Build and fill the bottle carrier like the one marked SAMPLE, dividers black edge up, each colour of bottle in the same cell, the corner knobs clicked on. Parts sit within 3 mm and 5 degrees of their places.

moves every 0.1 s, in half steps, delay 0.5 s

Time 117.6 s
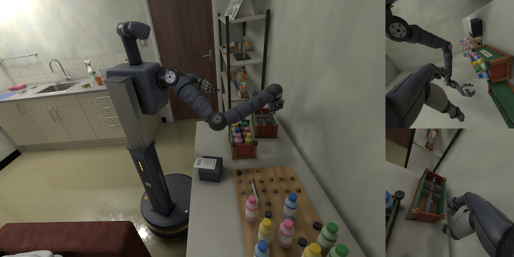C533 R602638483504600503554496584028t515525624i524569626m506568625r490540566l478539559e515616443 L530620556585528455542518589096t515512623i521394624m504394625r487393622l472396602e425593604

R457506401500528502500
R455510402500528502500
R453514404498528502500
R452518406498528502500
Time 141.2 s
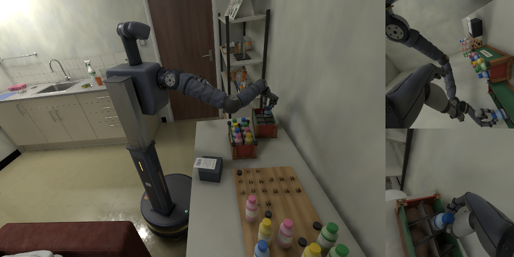C533 R615652532500600500586500550023t515527625i524565625m506566626r490543556l478542551e539601461 L530620556585528455542518589096t515512623i521394624m504394625r487393622l472396602e425593604

Rr500498504l501500503
R498484500r500499505l500500503
R498454498l500500502
R496434479l500500502
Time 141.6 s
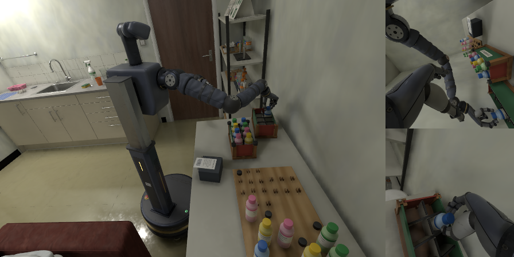C533 R615652532500600499587500550038t515520625i524573625m506574626r490542560l478541553e539601461 L530620556585528455542518589096t515512623i521394624m504394625r487393622l472396602e425593604

R491428450500504500500
R486438422500506500500l501500501
R483454403500508500500
R481472395500510502500
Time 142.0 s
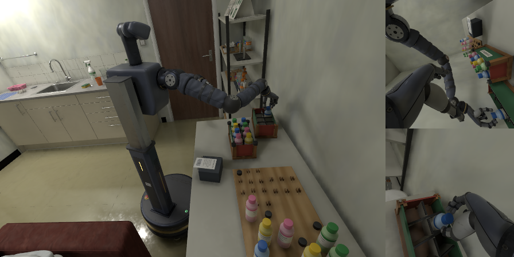C533 R615649532500600500587500550040t515519625i524574625m506575626r490540565l478540557e539600461 L530620557585528455542518589096t515512623i521394624m504394625r487393622l472396602e425593604

R479482394500512502500
R477488394500514500500e448528462
R475492394498516500500
R473496393498516502500
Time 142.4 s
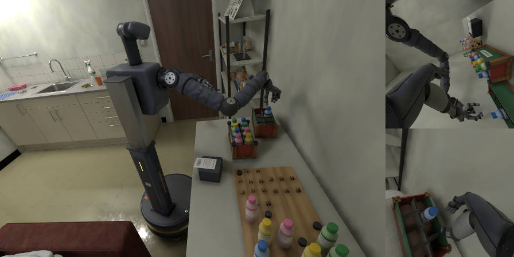C533 R612634517501600500588499547040t515519625i524574625m506575626r490540566l479540559e533603452 L530620556585528455542518589096t515512623i521394624m504394625r487393622l472396602e425593604

R473500395500518502500
R473502395500520500500
R473504395498522500500e446514474
R470508397498524502500e448508474
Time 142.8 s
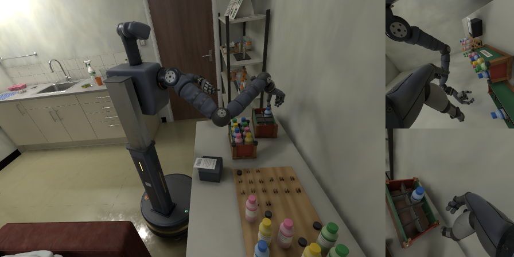C533 R608631497500600501592499539040t515519625i524574625m506575626r490540566l479540559e524609446 L530620557585528455542519589096t515512623i521394624m504394625r487393622l472396602e425593604

R468512396500524502500
R466514398500526500500
R466516398500528500500
R466520400498530500500
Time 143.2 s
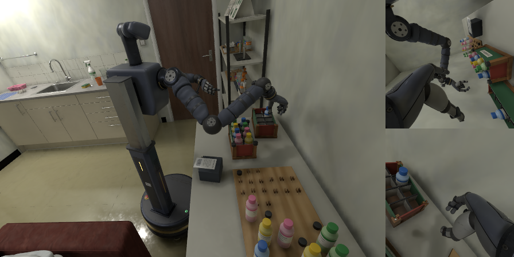C533 R602631473500600500597499525040t515519625i524574625m506575626r490540566l479540559e513614440 L530620556585528455542518589096t515512623i521394624m504394625r487393622l472396602e425593604

R466522400498530500500
R465524402500532500500
R463528402500534502500
R461532403500534502500
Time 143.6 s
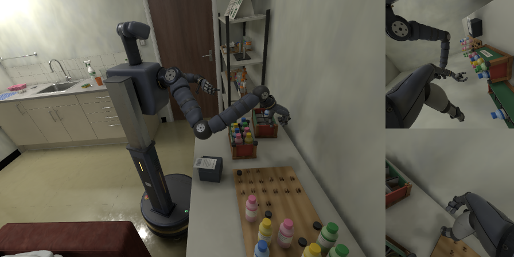C533 R595634447500600500600500503040t515519625i524574625m506575626r490540566l479540559e498617434 L530620556585528455542518589096t515512623i521394624m504394625r487393622l472396602e425593604

R461534405498536500500
R460536407498538500500
R460538411500538500500
R461540413500536500500
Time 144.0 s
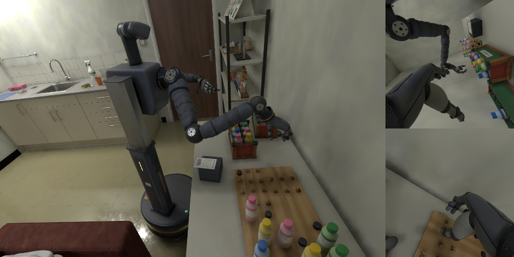C533 R588639428500600501598500482040t515519625i524574625m506575626r490540566l479540559e491619433 L530620556585528455542518589096t515512623i521394624m504394625r487393622l472396602e425593604

R463542416498536500500
R462542418498538500500
R462544420498538500500
R461548424500538500500
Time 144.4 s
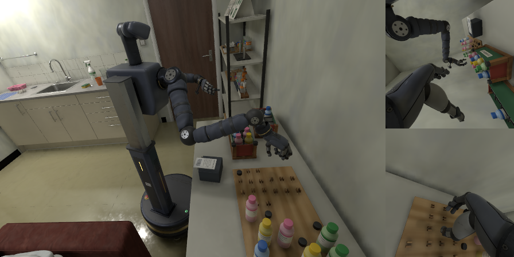C533 R579647407500600500589500455040t515519625i524574625m506575626r490540566l479540559e483622433 L530620556585528455542518589096t515512623i521394624m504394625r487393622l472396602e425593604

R461550426500538500500
R463552428498538502500
R464554430498536502500
R469554439498532500500
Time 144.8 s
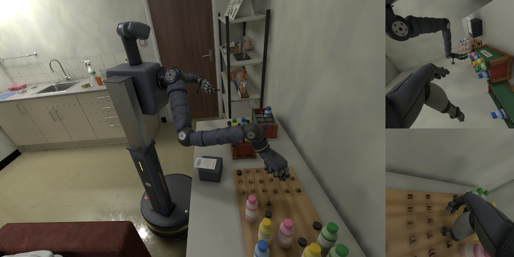C533 R570657386500600500571500429040t515519625i524574625m506575626r490540566l479540559e480624435 L530620556585528455542518589096t515512623i521394624m504394625r487393622l472396602e425593604

R476550455498526500500l500499500
R485536473500516500500
hold
hold
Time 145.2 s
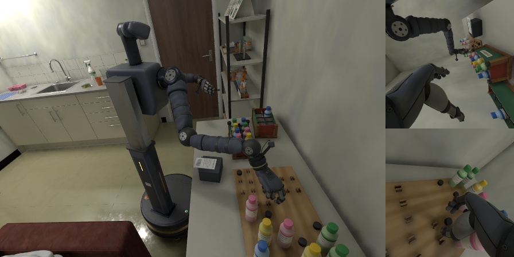C533 R562669370499600500548501412040t515519625i524574625m506575626r490540566l479540559e483624435 L530620556585528455542518589096t515512623i521394624m504394625r487393622l472396602e425593604

R500498502498500500500
hold
R500500500
R500506500t500506500i500495500m500494500
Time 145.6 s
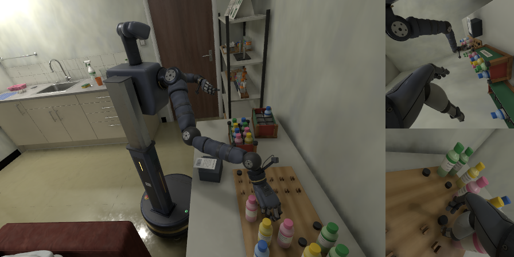C533 R558677363500600501536501407040t515519625i524574625m506575626r490540566l479539559e486624436 L530620556585528455542518589096t515512623i521394624m504394625r487393622l472396602e425593604

R500516502
R500522502500502500500
R500522502t500505500i500495500m500494500
R502516502t500505500m500494500
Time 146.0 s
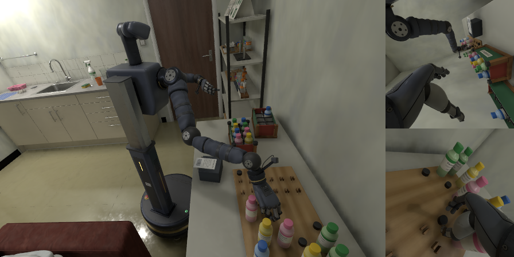C533 R558677363500600500536500407040t515519625i524574625m506575626r490540566l479539559e486624436 L530620557585528455542518589096t515512623i521394624m504394625r487393622l472396602e425593604

R500508500i500495500
Rt500505500i500495500m500494500
Rt500500499i500495500m500500499
Rt500506498i499499499m500497498
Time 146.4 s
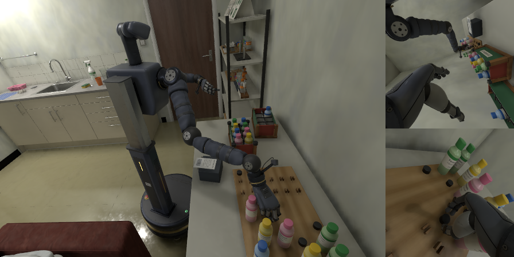C533 R558680363500600500535500406029t515525625i524569625m506569626r490540566l479539559e486625437 L530620556585528455542518589096t515512623i521394624m504394625r487393622l472396602e425593604

Rt501512497i499497499m500496498r500500497l500501498
Rt501515496i499497498m500494498l501500497
Rt501511498m500495499l501501497
Rm500494498r500500497l501501498
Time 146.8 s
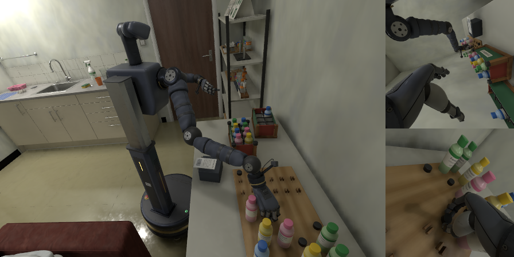C533 R558682363500600500535500406021t515527625i524564626m506563626r490540566l479539559e487625437 L530620557585528455542518589096t515512623i521394624m504394625r487393622l472396602e425593604

Ri499495499l501501498
Rt501510497r500500497l500500498
Rr500500497l500500498
Rt501511497i499494499l500500498
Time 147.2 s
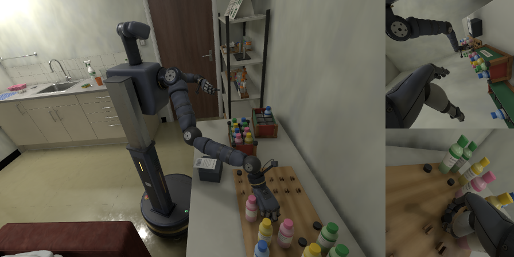C533 R558682363500600500535500406020t515530624i524565625m506564625r490540563l479539557e487625437 L530620556585528455542518589096t515512623i521394624m504394625r487393622l472396602e425593604

R500484502r500501497l500501498
R501456504500498500500i499494498l500501498
R505430517500494500500r500501498
R511414537500488500500t501512497m500493497r500501498l500501499
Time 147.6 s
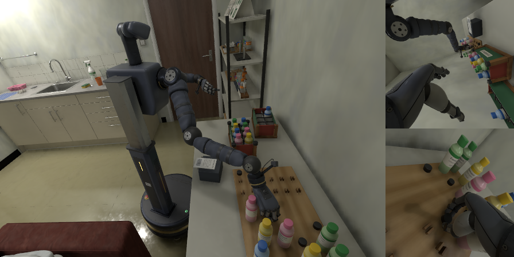C533 R558682363500600500535500406020t515529624i524565625m506564626r490540560l479540554e487625437 L530620556585528455542518589096t515512623i521394624m504394625r487393622l472396602e425593604

R520416557500482500500t501513496i499494498l500501499
R529430575502476500500r500501499
R533446585502472500500r500502499
R535462594500470500500
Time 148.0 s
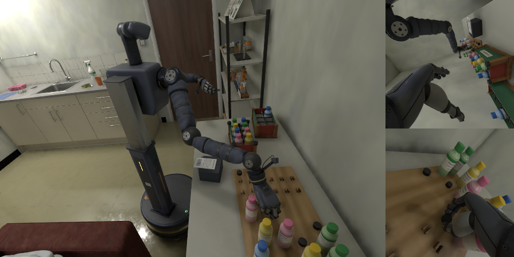C533 R558676364500600500536500407020t515529624i524565625m506564625r490541558l478541552e486625437 L530620556585528455542518589096t515512623i521394624m504394625r487393622l472396602e425593604

R534476600500468500500
R536482604502468500500e495508505
R534488604502468500500
R532490604502466500500
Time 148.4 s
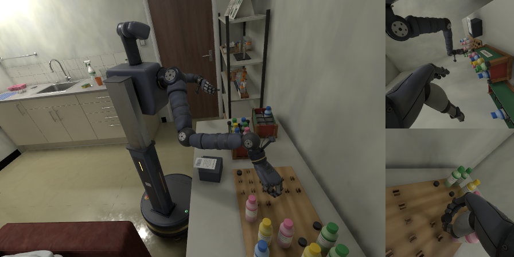C533 R563659378500600500550500413019t515529624i524565625m506563625r490542556l478542551e481625436 L530620557585528455542518589096t515512623i521394624m504394625r487393622l472396602e425593604

R532492604502466500500
R532492604502468500500
R529492605500468500500
R527490605500466500500
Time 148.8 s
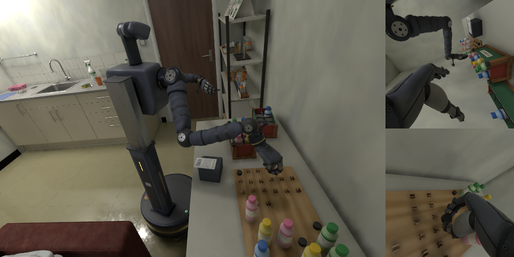C533 R572653403500600499571499430019t515529624i524565625m506563625r490543555l478542551e479628438 L530620556585528455542518589096t515512623i521394624m504394625r487393622l472396602e425593604

R527490605502466500500
R525492604502468500500
R525492604500468500500
R525490606500466500500
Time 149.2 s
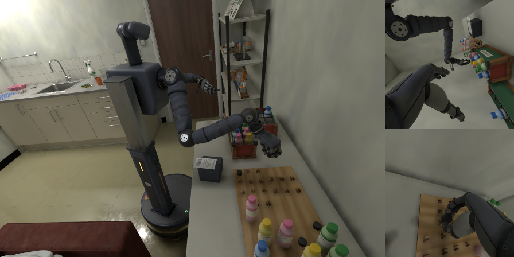C533 R578652423500600500585500447019t515529624i524565625m506563625r490543555l478542551e480629439 L530620556585528455542518589096t515512623i521394624m504394625r487393622l472396602e425593604

R521492606502466500500e535494507
R519492605502468500500e537492507
R519490607502468500500
R519490607500468500500
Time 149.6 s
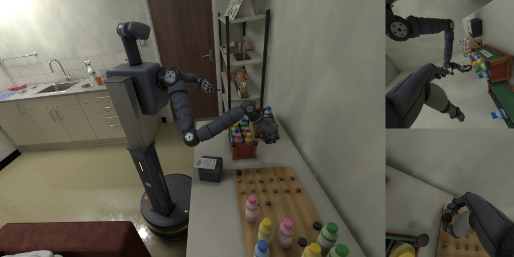C533 R584650449500600499596500473019t515529624i524565625m506563625r490543555l478542551e487630442 L530620556585528455542518589096t515512623i521394624m504394625r487393622l472396602e425593604

R519492607500468500500
R517492607502466498500
R515492606502466498500
R513490606502468500500t500513496
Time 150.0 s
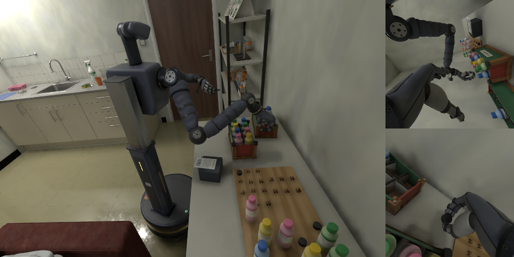C533 R589648473500600500600500498019t515529624i524565625m506563625r490543555l478542551e496629444 L530620556585528455542518589096t515512623i521394624m504394625r487393622l472396602e425593604

R513492606500468500500
R512496608500468500500
R511496608502468500500e557476531
R509498607502466500500
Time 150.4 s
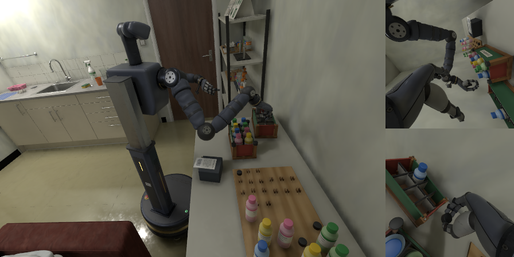C533 R592646497500600500597500523019t515529624i524565625m506563625r490543555l478542551e507627449 L530620556585528455542518589096t515512623i521394624m504394625r487393622l472396602e425593604

R507502607502466498500
R507506607502468498500
R507514607502468500500
R505526605502470500500
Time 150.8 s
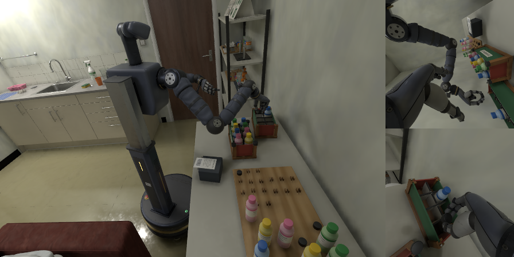C533 R595645521500600499589501546019t515529624i524565625m506563625r490543555l478542551e520623456 L530620557585528455542518589096t515512623i521394624m504394625r487393622l472396602e425593604

R502538586502476498500
R502546557502484498500
R499538528502490500500
R498518510
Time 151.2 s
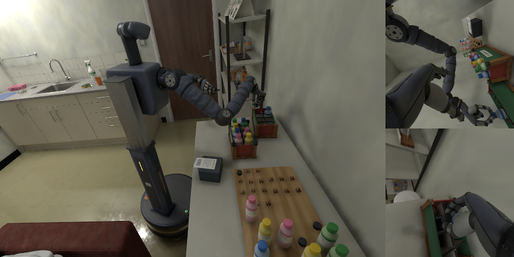C533 R596647544500600499574501567019t515529624i524565625m506563625r490543555l478542551e532618467 L530620556585528455542518589096t515512623i521394624m504394625r487393622l472396602e425593604

hold
hold
hold
R500502500
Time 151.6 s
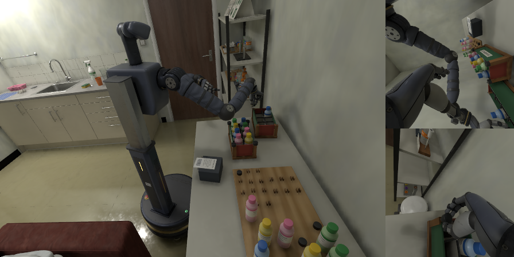C533 R597655557500600499565501576019t515529624i524565625m506563625r490543555l478542551e535619475 L530620557585528455542518589096t515512623i521394624m504394625r487393622l472396602e425593604

R502506498
R502510498
R500512498
R498512500
R498510500
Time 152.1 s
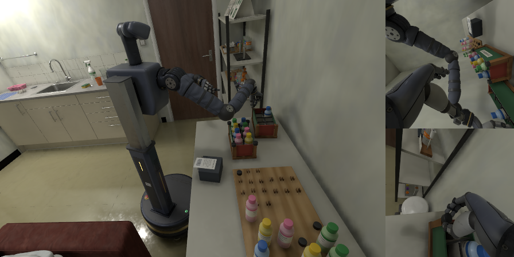C533 R597656558500600500564500577019t515529624i524565625m506563625r490543555l478542551e534620476 L530620557585528455542518589096t515512623i521394624m504394625r487393622l472396602e425593604

R500506500
hold
hold
Rt500510498i500495499m500495498
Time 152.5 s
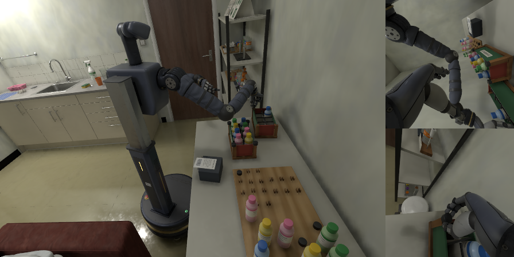C533 R597658557500600500564500577019t515529624i524565625m506563625r490543555l478542551e534620476 L530620556585528455542518589096t515512623i521394624m504394625r487393622l472396602e425593604

Rt500503500i500498500m500498500
Rt500499500i500501500m500501500
Rt500498500i499503500m500502500
Rt500497500i500504500m500504500
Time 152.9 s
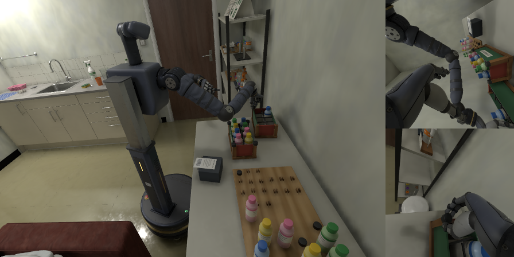C533 R597659558500600500564500577019t515529624i524565625m506563625r490543555l478542551e534621476 L530620556585528455542518589096t515512623i521394624m504394625r487393622l472396602e425593604

Rt500497500i500504500m500504500
Ri500502500m500504500
Rt500498500m500503500r500499502l500500503
Ri500501500r500498506l501498505
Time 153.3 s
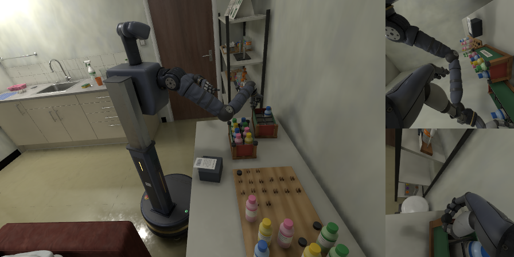C533 R597659558500600500564500577023t515527624i524566625m506565625r490543555l478542551e534621476 L530620556585528455542518589096t515512623i521394624m504394625r487393622l472396602e425593604

Rr500498504l501497506
R500498500m500501500r500498507l500499503
R498490500l500500502
R498482500500502498500r500499505l500500502
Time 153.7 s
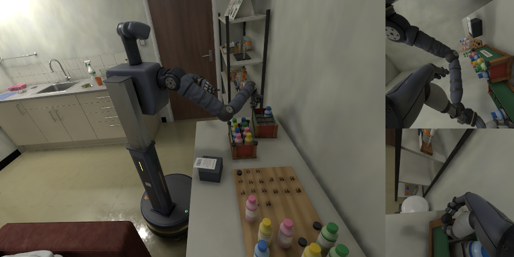C533 R597659557500600500564500577029t515525624i524569625m506569625r490543556l478542551e534621476 L530620556585528455542518589096t515512623i521394624m504394625r487393622l472396602e425593604

R498476502
R500476502
R506484509l501500501
R513494517
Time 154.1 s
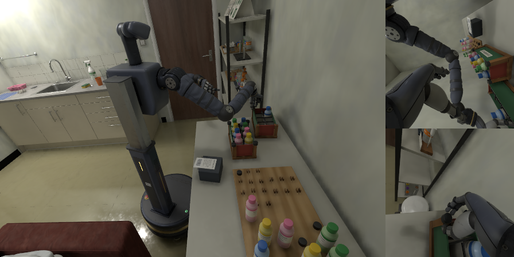C533 R597659557500600500564500577031t514524624i524570625m506570625r490540562l478540556e534621476 L530620556585528455542518589096t515512623i521394624m504394625r487393622l472396602e425593604

R517500519
R517504519l500499501
R510508512
R501514504
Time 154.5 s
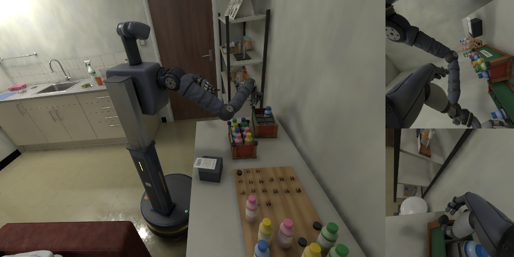C533 R598654558501600500565499576031t514524624i524570625m506571625r490540566l478540558e535619477 L530620556585528455542518589096t515512623i521394624m504394625r487393622l472396602e425593604

R498520500
R498526498
R498536500t501499500
R500544500
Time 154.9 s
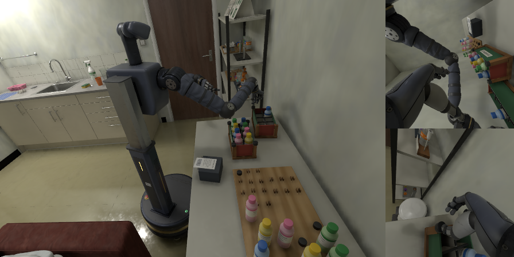C533 R601655562500600500565500576031t514524624i524570625m506571625r490540566l479539559e536619481 L530620557585528455542518589096t515512623i521394624m504394625r487393622l472396602e425593604

hold
R500544498
Rt502498502
Rt502498502
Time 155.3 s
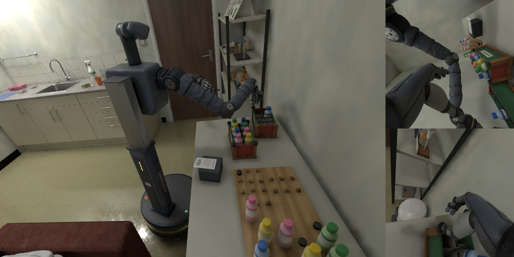C533 R601656562501600501565499576031t514524624i524570625m506571625r490540566l479539560e536619482 L529620556585528455542518589096t515512623i521394624m504394625r487393622l472396602e425593604

R500540500
R500526500t502497502
R500508500t503497502
R500498500t503496502
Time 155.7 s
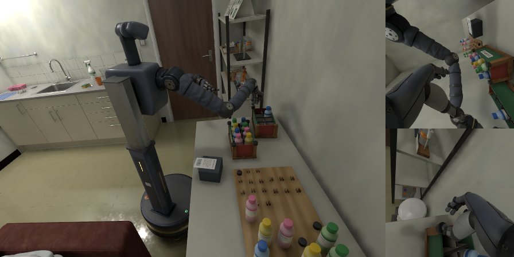C533 R601656562501600500565499576031t514524623i524570625m506571625r490540566l479539560e536619483 L529620556585528455542518589096t515512623i521394624m504394625r487393622l472396602e425593604

R498490498
R490488490
R483488481t500500499
R482496478t498502499
R485504481
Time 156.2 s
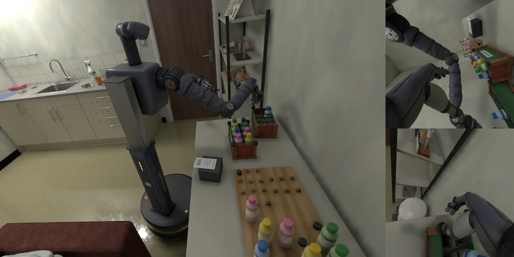C533 R601656562500600499565500576031t515524625i524570625m506571625r490540566l479539560e537619482 L530620556585528455542518589096t515512623i521394624m504394625r487393622l472396602e425593604

R492516488
R496522497
R498522500
R498520500
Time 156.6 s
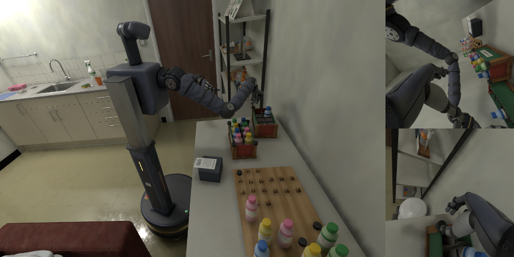C533 R599654559501600500565499576034t517521625i524570625m506571625r490540566l479539560e535619477 L530620557585528455542518589096t515512623i521394624m504394625r487393622l472396602e425593604

hold
R500502502
R500500502
hold
